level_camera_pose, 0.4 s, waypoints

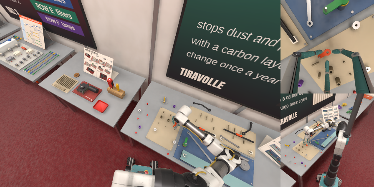R 327 1145 403, 0 100 0, -100 0 -5, 42, tips 0 -27 199, 24 14 199, -24 13 199. Base. Camera 1179, 0 83 55, 100 0 0
R582786351500600500400500495042t500500500i500500500m500500500 B500500500

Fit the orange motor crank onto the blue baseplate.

R582794350501600500400501495042
